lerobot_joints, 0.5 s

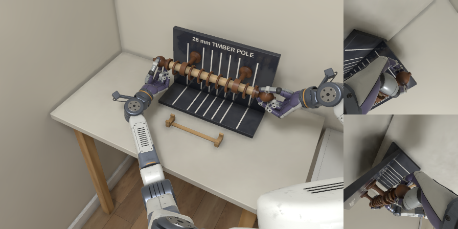R joints 79 8 -66 61 96 -57 136, 682 153 180, 13 99 0, 14 -2 -99, 22, tips 14 28 124, 24 65 125, 6 66 124, -10 43 56, -22 42 51. L joints 38 20 33 65 81 -47 104, 729 540 179, 69 -9 72, -72 9 69, 35, tips 15 -22 124, 24 -72 126, 6 -72 125, -10 -43 56, -22 -42 51. Torso joints 637. Base. Camera -138 130 866, 65 28 -71, 38 -93 -2
{"right_j1.pos": 78.6, "right_j2.pos": 8.2, "right_j3.pos": -66.3, "right_j4.pos": 61.1, "right_j5.pos": 96.1, "right_j6.pos": -56.7, "right_j7.pos": 136.3, "right_grip.pos": 23, "right_thumb_x.pos": 14.3, "right_thumb_y.pos": 28.5, "right_thumb_z.pos": 124.0, "right_index_x.pos": 24.0, "right_index_y.pos": 64.8, "right_index_z.pos": 125.2, "right_middle_x.pos": 6.4, "right_middle_y.pos": 65.6, "right_middle_z.pos": 124.5, "right_ring_x.pos": -10.4, "right_ring_y.pos": 43.3, "right_ring_z.pos": 55.6, "right_little_x.pos": -22.0, "right_little_y.pos": 42.0, "right_little_z.pos": 50.7, "left_j1.pos": 37.9, "left_j2.pos": 20.5, "left_j3.pos": 33.2, "left_j4.pos": 64.6, "left_j5.pos": 80.7, "left_j6.pos": -46.5, "left_j7.pos": 104.2, "left_grip.pos": 36, "left_thumb_x.pos": 14.6, "left_thumb_y.pos": -22.1, "left_thumb_z.pos": 124.4, "left_index_x.pos": 24.0, "left_index_y.pos": -72.2, "left_index_z.pos": 125.9, "left_middle_x.pos": 6.0, "left_middle_y.pos": -71.9, "left_middle_z.pos": 125.3, "left_ring_x.pos": -10.0, "left_ring_y.pos": -43.0, "left_ring_z.pos": 56.0, "left_little_x.pos": -21.9, "left_little_y.pos": -41.8, "left_little_z.pos": 51.1, "t1.pos": 636.6, "forward.pos": 0.0, "left.pos": 0.0, "turn_left.pos": 0.0}

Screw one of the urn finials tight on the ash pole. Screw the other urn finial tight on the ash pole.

{"right_j1.pos": 77.2, "right_j2.pos": 11.6, "right_j3.pos": -69.3, "right_j4.pos": 69.8, "right_j5.pos": 85.2, "right_j6.pos": -46.7, "right_j7.pos": 135.5, "right_grip.pos": 31, "right_thumb_x.pos": 14.3, "right_thumb_y.pos": 24.9, "right_thumb_z.pos": 124.2, "right_index_x.pos": 24.1, "right_index_y.pos": 69.0, "right_index_z.pos": 125.2, "right_middle_x.pos": 6.3, "right_middle_y.pos": 69.6, "right_middle_z.pos": 124.5, "right_ring_x.pos": -10.6, "right_ring_y.pos": 43.6, "right_ring_z.pos": 55.3, "right_little_x.pos": -21.6, "right_little_y.pos": 42.0, "right_little_z.pos": 50.9, "left_j1.pos": 36.6, "left_j2.pos": 27.5, "left_j3.pos": 24.8, "left_j4.pos": 71.4, "left_j5.pos": 63.3, "left_j6.pos": -51.7, "left_j7.pos": 130.3, "left_grip.pos": 45, "left_thumb_x.pos": 14.5, "left_thumb_y.pos": -18.4, "left_thumb_z.pos": 124.5, "left_index_x.pos": 24.0, "left_index_y.pos": -76.3, "left_index_z.pos": 126.0, "left_middle_x.pos": 6.0, "left_middle_y.pos": -76.0, "left_middle_z.pos": 125.4, "left_ring_x.pos": -10.1, "left_ring_y.pos": -43.3, "left_ring_z.pos": 55.8, "left_little_x.pos": -21.5, "left_little_y.pos": -41.8, "left_little_z.pos": 51.1, "t1.pos": 636.6, "forward.pos": 0.0, "left.pos": 0.0, "turn_left.pos": 0.0}
